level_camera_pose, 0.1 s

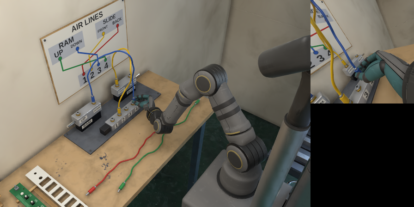R -88 939 1038, -87 22 44, 45 -4 89, 8, tips 12 27 104, 17 48 106, 4 48 105. Base. Camera 1900, 0 68 73, 100 0 0
R478735509413522544545496589008t500500500i500500500m500500500 B500500500

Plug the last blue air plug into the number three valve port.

R470737511412510547547498588000t503519493i499487495m500494497
